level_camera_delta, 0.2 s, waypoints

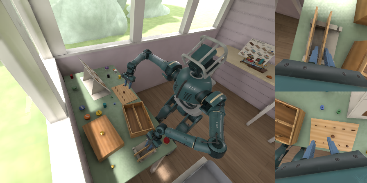R -35 796 874, -13 98 -17, -80 0 60, 40. L 144 916 358, -33 92 -20, -55 -1 84, 18. Base. Camera 949, 5 70 71, 100 -8 0

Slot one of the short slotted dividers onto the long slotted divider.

R500500500 L500500500500500500482
